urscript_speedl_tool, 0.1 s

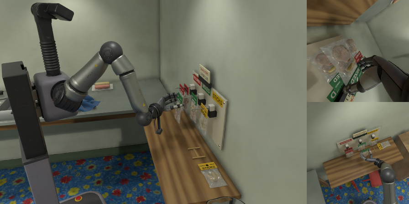R 107 467 1025, 97 -15 17, -17 0 98, 65, tips 13 1 105, 18 78 106, 3 79 105, -11 76 102. Base. Camera 688, -1 41 91, 100 2 0

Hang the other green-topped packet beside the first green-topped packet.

speedl(in_tool([-0.005, 0.000, 0.005, 0.00, 0.00, 0.00]), a=5)
rq_move(97)
set_thumb([0.000, 0.000, 0.000])
set_index([0.000, 0.000, 0.000])
set_middle([0.000, 0.000, 0.000])
set_ring([0.000, 0.000, 0.000])
set_base([0.000, 0.000, 0.00])
